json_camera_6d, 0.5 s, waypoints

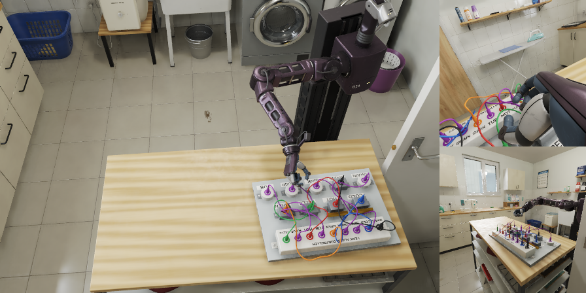R 312 133 1455, 63 77 7, -65 58 -49, 12, tips 14 22 91, 14 57 92, 5 36 62, -8 34 56, -18 33 50. Base. Camera 1427, -3 -61 -79
{"arm": {"position": [0.312, 0.133, 1.455], "rotation": [0.421, -0.265, -0.867, -0.649, 0.580, -0.492], "gripper": 0.012, "thumb": [0.014, 0.022, 0.091], "index": [0.014, 0.057, 0.092], "middle": [0.005, 0.036, 0.062], "ring": [-0.008, 0.034, 0.056], "little": [-0.018, 0.033, 0.050]}, "base": [0.000, 0.000, 0.000]}

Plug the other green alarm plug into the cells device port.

{"arm": {"position": [0.309, 0.100, 1.452], "rotation": [0.421, -0.265, -0.867, -0.649, 0.581, -0.492], "gripper": 0.028, "thumb": [0.013, 0.012, 0.091], "index": [0.013, 0.068, 0.091], "middle": [0.005, 0.036, 0.063], "ring": [-0.008, 0.034, 0.056], "little": [-0.018, 0.033, 0.049]}, "base": [0.000, 0.000, 0.000]}
